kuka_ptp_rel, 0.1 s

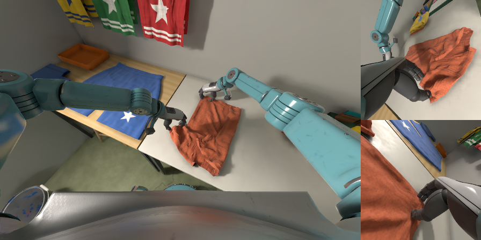R joints 71 17 -72 35 99 -48 -64, 647 -161 796, 10 -5 -99, 44 90 0, 36, tips 15 21 124, 21 72 125, 4 72 125. L joints 88 33 -108 110 62 -36 20, 417 24 856, -1 0 -100, -36 93 1, 40, tips 15 -19 124, 21 -75 125, 4 -75 125. Torso joints 304. Base. Head 0 57. Camera 139 0 1346, 54 0 -84, 0 -100 0

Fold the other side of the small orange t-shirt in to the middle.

R: GRIP(36.6)
R: SET_index({index_x 1.0, index_y 0.2, index_z 0.0})
L: PTP_REL {A1 -0.14, A2 -0.49, A3 0.29, A4 -1.43, A5 0.44, A6 0.07, A7 0.10}
L: GRIP(40.5)
